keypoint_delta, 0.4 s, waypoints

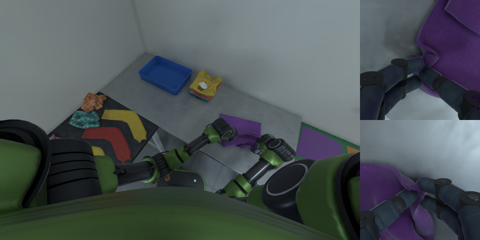R 455 750 200, 0 100 0, -38 0 -93, 1, tips 0 -11 146, 12 6 147, -12 6 146. L 261 745 251, 0 100 0, 97 0 22, 0, tips 0 9 145, 12 -4 147, -12 -4 147. Base. Head 5 62. Camera 784, 0 88 47, 100 0 0

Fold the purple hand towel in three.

R518469509495499496505499502t500518492i500487494m500488495 L504480519500500499500500498t500483492i500513493m500513494 B500500500
